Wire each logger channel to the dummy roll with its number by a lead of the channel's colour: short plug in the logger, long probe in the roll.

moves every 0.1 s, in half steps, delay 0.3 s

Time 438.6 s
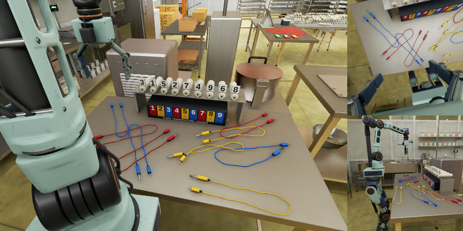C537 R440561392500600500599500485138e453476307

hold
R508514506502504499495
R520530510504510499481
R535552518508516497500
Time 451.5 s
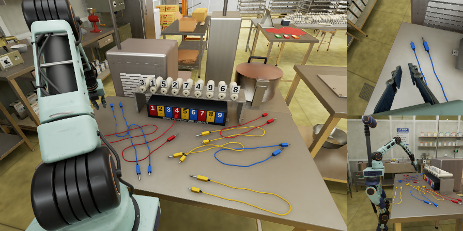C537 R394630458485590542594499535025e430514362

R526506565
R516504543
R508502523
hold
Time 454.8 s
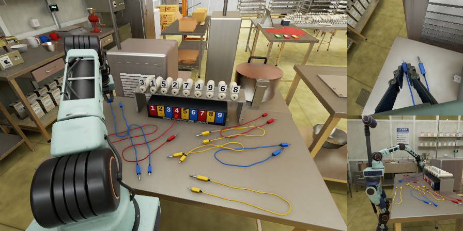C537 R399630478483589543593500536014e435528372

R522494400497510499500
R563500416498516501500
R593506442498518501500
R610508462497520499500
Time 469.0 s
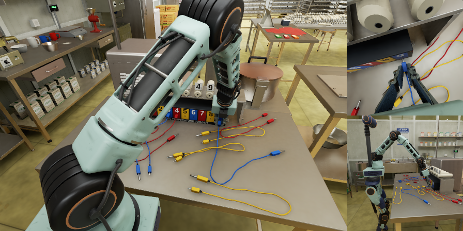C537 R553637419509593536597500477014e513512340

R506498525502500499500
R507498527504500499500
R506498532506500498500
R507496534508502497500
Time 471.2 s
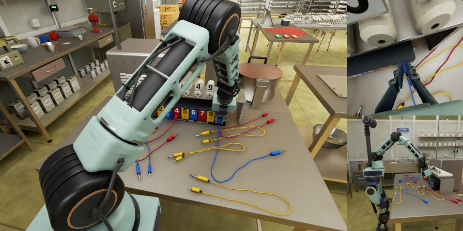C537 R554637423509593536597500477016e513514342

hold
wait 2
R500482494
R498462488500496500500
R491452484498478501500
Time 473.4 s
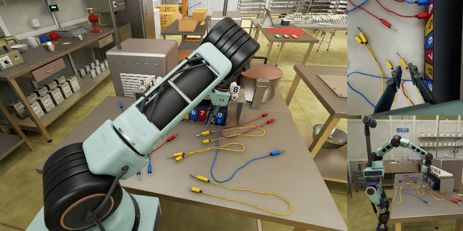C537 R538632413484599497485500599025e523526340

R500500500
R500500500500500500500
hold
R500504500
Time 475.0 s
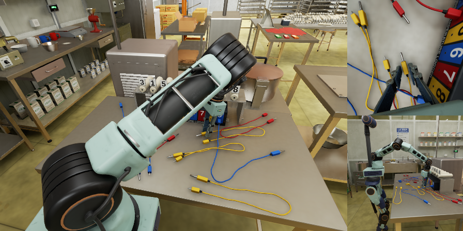C537 R536645412486599495468500595025e525533343

hold
R501506497
hold
hold
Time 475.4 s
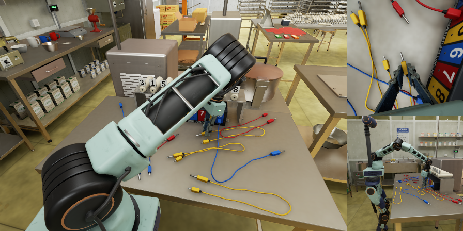C537 R536645413486599495468500595014e525534343

R498490488
R496470474
R491438461
R488416449500502500500
R492402444500512500500
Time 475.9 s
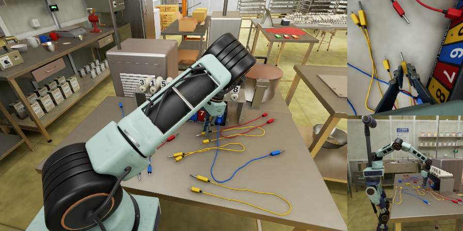C537 R536644411486599495468501595014e525530341

R500402448499526503500
R517420467499548503500
R530444490499570503500
R540464506499580503500
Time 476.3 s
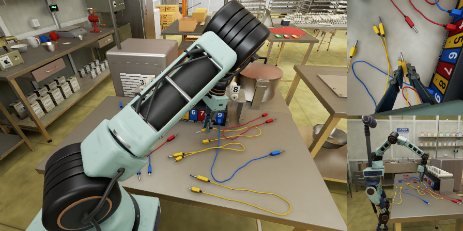C537 R534626400487599497474500597014e522512328

R542472513498580501500
R543474515500582500500
R541476516499582498500
R543476515499582498500e488488502
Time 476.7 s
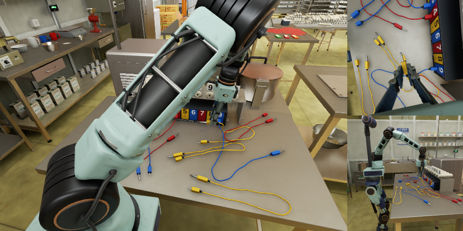C537 R541615398485599504525500597014e518507325

R543474515500582500500
R544474513502582499500
R540476514502580499500
R541476516499580498500
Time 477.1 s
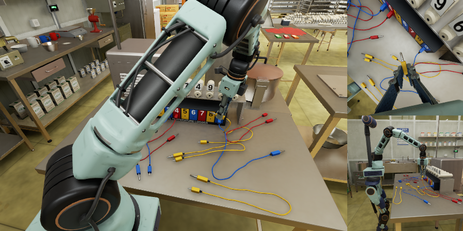C537 R550609402490599511577500564014e516504325

R544478517499580498500
R538490527500570500500
R533504537500552500500
R524516541499530498500
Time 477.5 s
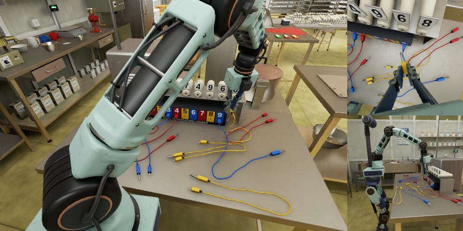C537 R559604405499599516600500509014e511502329

R513518534
R504512518
R500504506502500499500
hold
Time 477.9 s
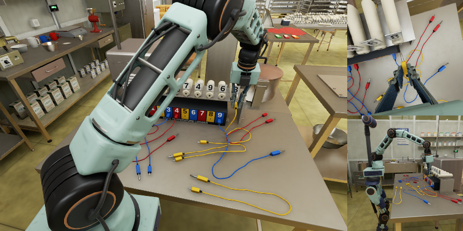C537 R565605411504599515597500477014e511507336

R500498500
hold
hold
R501500508499500503500
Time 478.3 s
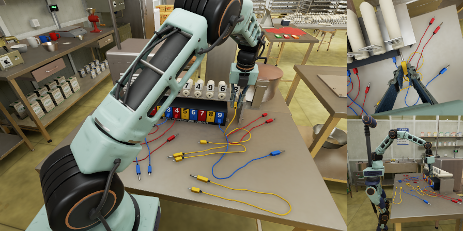C537 R565606414505599516597499476014e512509338

R502498514
R503500516
R502500514
R502500514
R505500515
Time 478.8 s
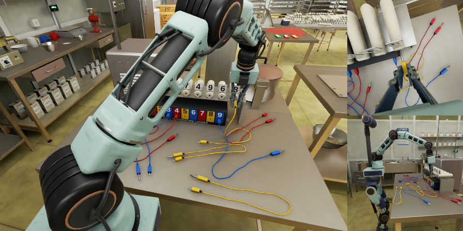C537 R566606415503599515597501476014e513510339

R504502520
R506502523
R505500528502500499500
R506500530
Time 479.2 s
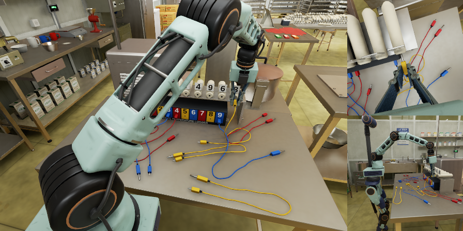C537 R566606418503599515597501476014e513513341

R507500534504500499500
R506500538508500497500
R506500536
R506500536
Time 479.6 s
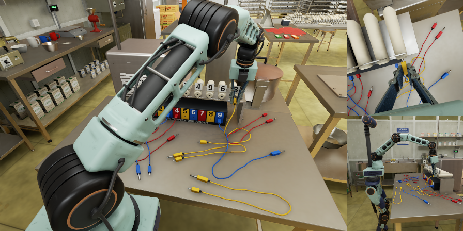C537 R567606422503599514597501476014e514519346

R506500538
R506500538509502497500
R505500528509502497500
R503500516508502497500
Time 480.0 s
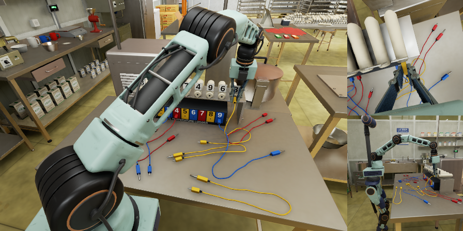C537 R568606424502599513597501477014e514522348

R500500506506500498500
R498500501
R498500501
hold
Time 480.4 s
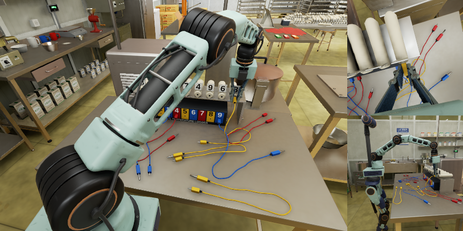C537 R568606425503599514597501476014e514520347

hold
R500500500503500501511
hold
R500500500
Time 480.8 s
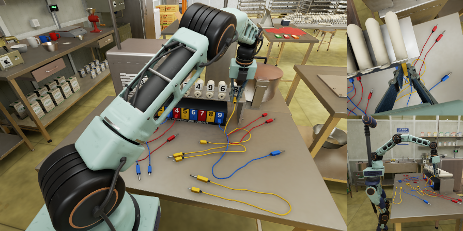C537 R568606425503599515597500477014e514519346

R500500500
hold
hold
hold
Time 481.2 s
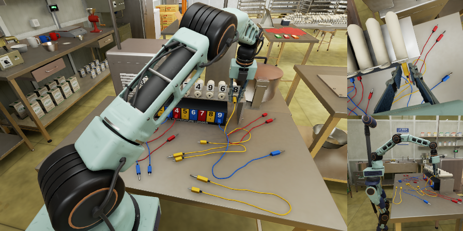C537 R568606425503599516597501477025e514519346

R499484490499500498500
R494468475
R488462443
R478472419500494500500
R466492416502470499500
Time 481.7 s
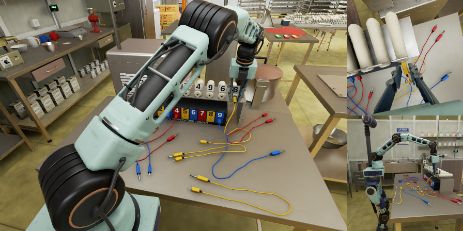C537 R567603422504599516597500477025e513515343

R453512435504444501500
R448528458507428502500
R448534475508420504500e531502454
R448538483508418504500
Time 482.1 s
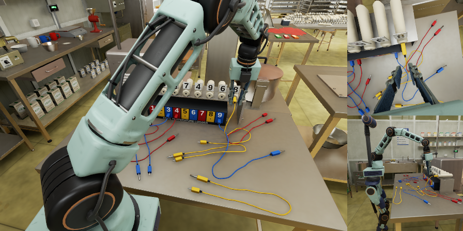C537 R561600408502598518600499492025e510503333

R448544483508416506500
R448546483506418506500
R450548483504420507500
R450550483505418509500
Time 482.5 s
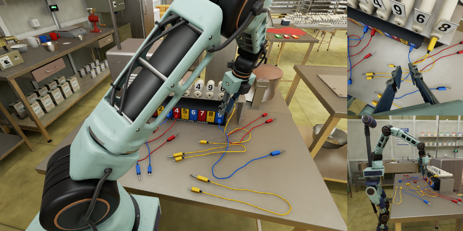C537 R549609402487597521583499556025e517503321

R450552483505418509500
R457558485503430508500
R465560488500444506500
R479556492501466504500
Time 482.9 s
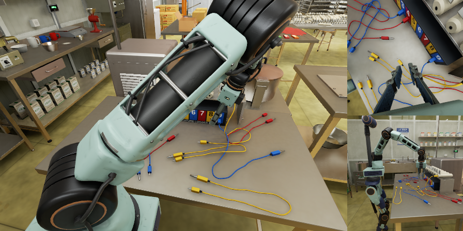C537 R539618399473595513543500590025e523510320

R491544497501486502500
R499522498
hold
hold
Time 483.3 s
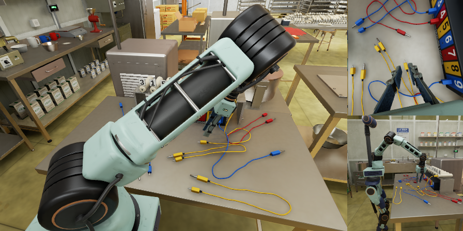C537 R533630397466594503509500600025e529520324

hold
R500500500
R500504500
R500520500
R500538500500502500500
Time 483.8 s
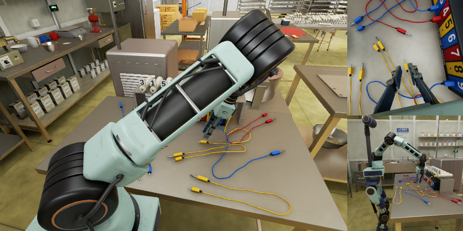C537 R533632396466594503509500600025e530521325

R502552499
R502554499
R500542500
R500526500
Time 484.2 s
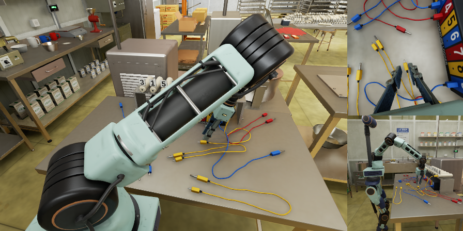C537 R533638396466594503510501600025e531525326

R500512500502500499500
R500506500502500499475
hold
hold
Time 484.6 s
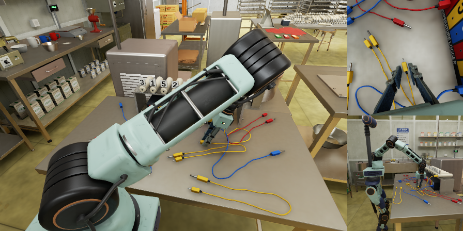C537 R533645396466594503510500600025e532529328

hold
hold
hold
R501484502
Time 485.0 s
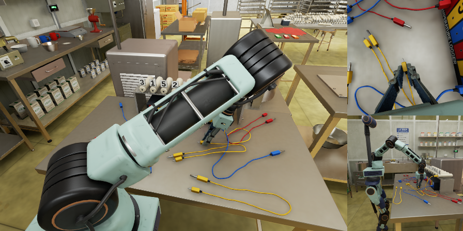C537 R533645396466594504510500599014e532529327

R500460500498500501500
R497428492
R495410478
R487430441
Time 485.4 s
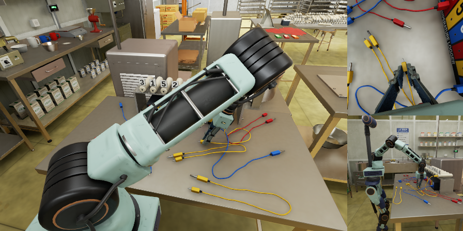C537 R533641396466594503510500600014e532527327

R479462406e489440422
R475486386501502502500
R474496384501506502500
R474500390499522503500
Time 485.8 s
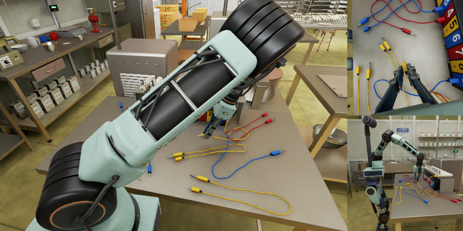C537 R530627384467594503510500599014e528512315

R483500409499542503500
R491500446499562503500
R499500485499576503500
R504500511498582501500
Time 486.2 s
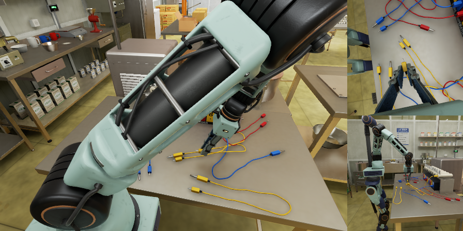C537 R525627362467594510527500596014e522501298

R506500517500582500500
R507500515500582500500
R507500515501582502500
R508500516500582500500
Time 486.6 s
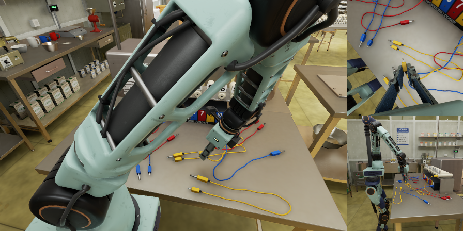C537 R525627361476594525571500570014e516496294

R509500522500582500500
R514500548500572500500
R521502575500560500500
R526502597499540498500
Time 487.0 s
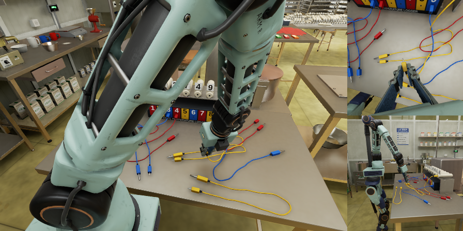C537 R527627365497594535600500508014e506489299

R526500610499518498500
R526500616
R528502617
R529502619
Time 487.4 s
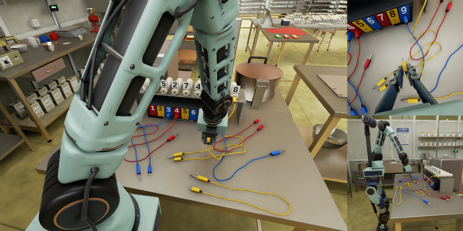C537 R532628385508594534597500477014e500490320

R525502614
R521518594
R514538569
R508546537
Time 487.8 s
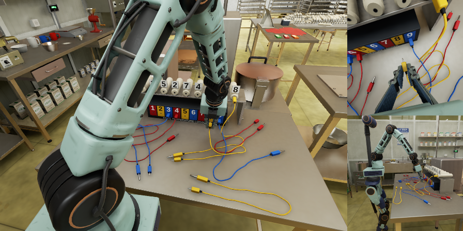C537 R539628410508594534597501477014e500498337

R502540514
R501524502
hold
hold
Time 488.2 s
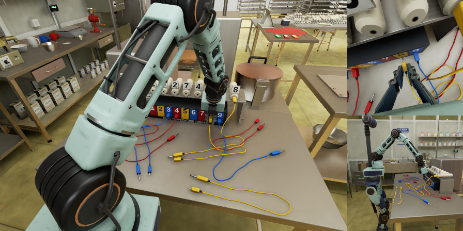C537 R541635420508594534597500477014e502506345

hold
R501502502
R500502506
R501502508
R501500510
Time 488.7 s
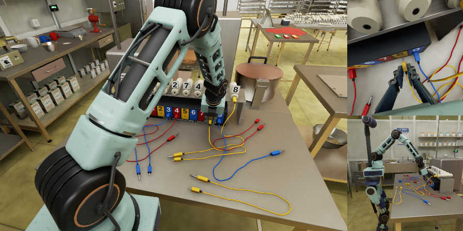C537 R541637420508593535597500477014e503508346

R504500513
R506500517
R505500522
R504500526501502497500
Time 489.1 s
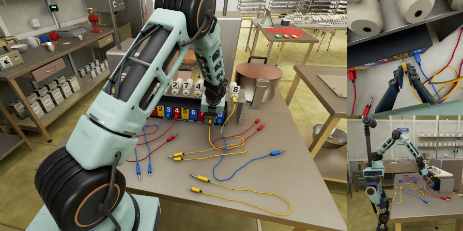C537 R541637422508593535597500477014e503509347

R504500526503502497500
R506498532506500498500
R506498530
R507498535508500497500
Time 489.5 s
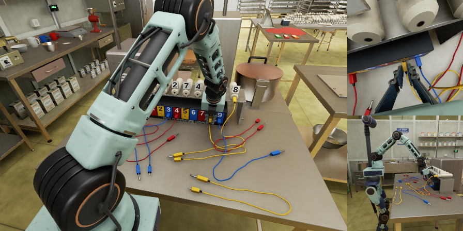C537 R542637424508594534597500476014e502510349

R508498537
hold
R506498532
R505500522508500497500
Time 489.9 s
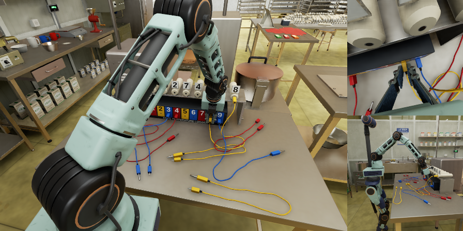C537 R542637425508594533597500477014e502512350

R502500514506500498500
R501500508
R501500508504500499500
hold
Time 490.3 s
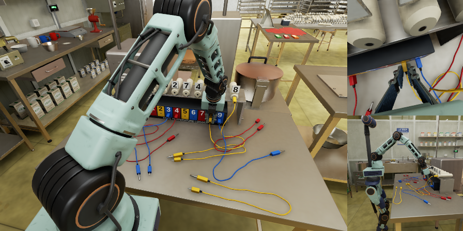C537 R542637425508594533597500477014e502511350

hold
R500502500500500500500
hold
hold
hold
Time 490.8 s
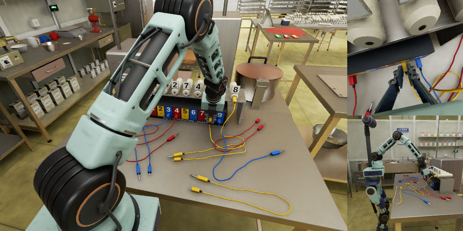C537 R542637425508594534597500477014e503511349

R501500502500500500511
R502500506
R503500508502500499500
hold
hold
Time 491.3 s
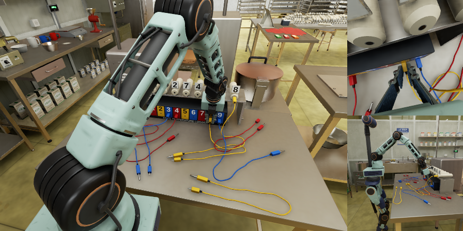C537 R542637425508594534597500477016e503511349

hold
R498484494
R496466487500498500500
R486454471500486500500
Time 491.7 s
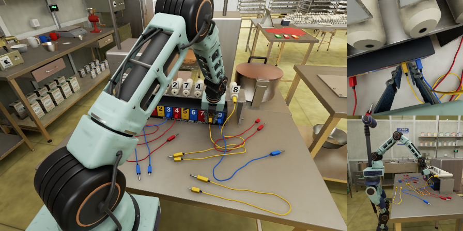C537 R543637426509593535597500477025e503511349

R477456457500470500500
R467474444498450501500
R457496434498432501500
R452506432499424503500
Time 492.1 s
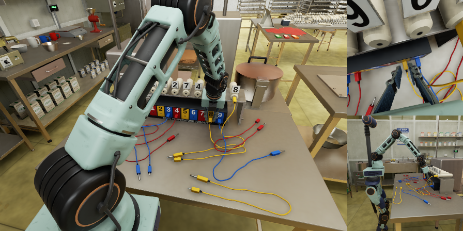C537 R540630422506593536599500484025e503504341

R452506432499424503500
R450506430499422503500
R452508430500422500500
R451508428500422500500
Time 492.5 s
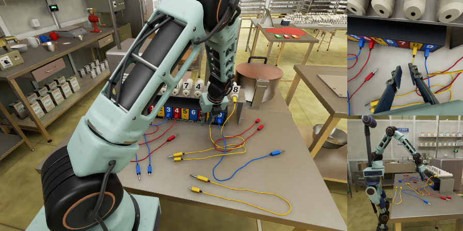C537 R533629409492594534597499526025e510502330

R452508430498424501500
R452508430498422501500
R454508431498424501500
R460506435498430501500
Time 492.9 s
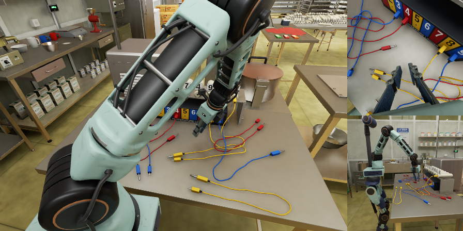C537 R521630392473594522561499579025e518503319

R463504445498440501500
R474504460500456500500
R483502474500472500500
R492500488498488501500
